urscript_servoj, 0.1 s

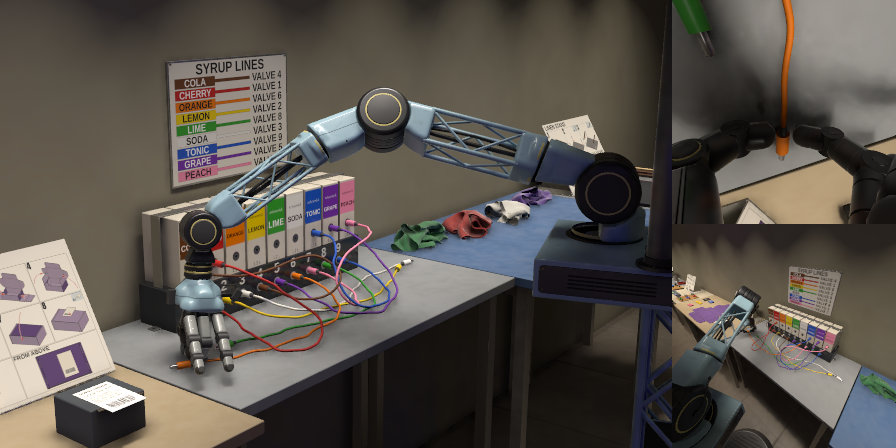R joints -6 71 35 62 -31 52 -100, 858 379 17, 0 17 -98, -74 67 12, 16, tips 0 -21 158, 30 125 157, 0 19 160, -30 122 159. Torso joints 583. Base. Camera -78 2043 781, 34 -91 -24, -94 -35 0
servoj([-0.1008, 1.2367, 0.6182, 1.0815, -0.5368, 0.9052, -1.7468])
rq_move(228)
set_thumb([0.000, -0.021, 0.158])
set_index([0.030, 0.125, 0.157])
set_middle([0.000, 0.019, 0.160])
set_ring([-0.030, 0.122, 0.159])
set_torso([0.583])
set_base([0.000, 0.000, 0.0000])

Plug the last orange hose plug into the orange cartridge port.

servoj([-0.0966, 1.2443, 0.6178, 1.0850, -0.5354, 0.9036, -1.7510])
set_ring([-0.030, 0.125, 0.157])
set_base([0.000, 0.000, -0.0001])
